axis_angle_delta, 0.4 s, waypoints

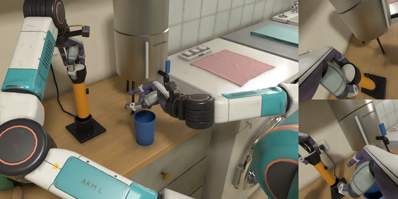R 486 369 169, 6 93 -36, 99 -2 11, 26, tips 15 17 122, 15 78 123, 7 37 87, -8 31 78, -18 32 70. L 534 533 232, -2 -1 -100, -100 0 2, 49, tips 15 -14 122, 21 -78 123, 4 -78 123, -12 -71 120, -27 -72 108. Camera -166 275 581, 84 5 -53, 6 -100 0

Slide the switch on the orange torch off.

right position: 0.0 0.0 0.0; thumb: 0.0 0.0 0.0; index: 0.0 0.0 0.0; middle: 0.0 0.0 0.0; ring: 0.0 0.0 -0.1; little: 0.1 0.0 0.0
left position: 1.1 0.8 -0.4; rotation: 0.46 -0.53 -0.72 0.6; gripper: 3.4; thumb: 0.1 -2.1 -0.5; index: -0.1 1.6 -0.2; middle: 0.0 0.8 -0.2; little: 0.0 0.0 0.0
